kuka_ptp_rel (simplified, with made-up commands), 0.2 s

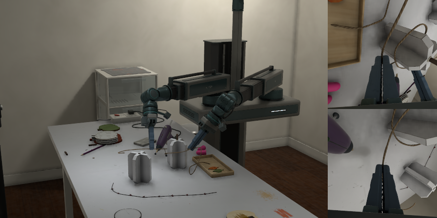R joints 69 21 21 30 -69 21, 345 -624 811, 57 -17 -80, 81 -5 59, 1. L joints -51 124 115 31 -67 -124, 424 -471 814, -12 -60 -79, 23 -79 57, 2. Torso joints 514. Camera 2071 -1219 1446, -91 34 -25, 35 93 -1

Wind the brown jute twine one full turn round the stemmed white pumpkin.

R: PTP_REL {A1 -0.44, A2 2.4, A3 2.4, A4 -0.91, A5 -0.14, A6 0.53}
R: GRIP(0.0)
L: PTP_REL {A1 0.66, A2 3.2, A3 3.2, A4 1.03, A5 -1.80, A6 -2.23}
L: GRIP(0.3)
SET_torso({t1 -1.1})
